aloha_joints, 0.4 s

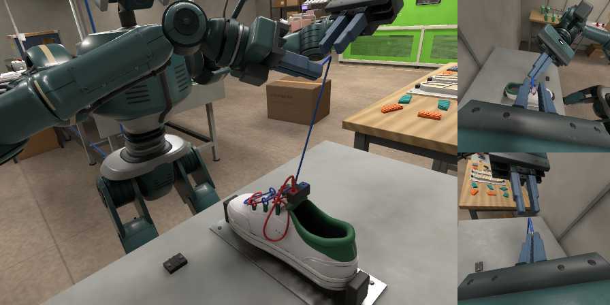R joints 91 29 -72 101 -106 43 -11, 537 66 342, 49 77 -40, 83 -27 49, 2. L joints 89 39 -57 71 -52 84 -55, 538 121 374, -1 -86 -50, -100 6 -7, 18. Torso joints 391. Base. Camera 822 -339 447, -71 55 -44, 65 76 -11
[1.550, 0.677, -0.993, 1.246, -0.915, 1.470, -0.958, 0.17, 1.580, 0.505, -1.265, 1.760, -1.850, 0.758, -0.199, 0.02, 0.391, 0.000, 0.000, 0.000]

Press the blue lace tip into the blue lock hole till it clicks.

[1.523, 0.665, -1.001, 1.279, -0.931, 1.426, -0.951, 0.17, 1.572, 0.502, -1.258, 1.761, -1.864, 0.738, -0.185, 0.00, 0.391, 0.000, 0.000, 0.000]
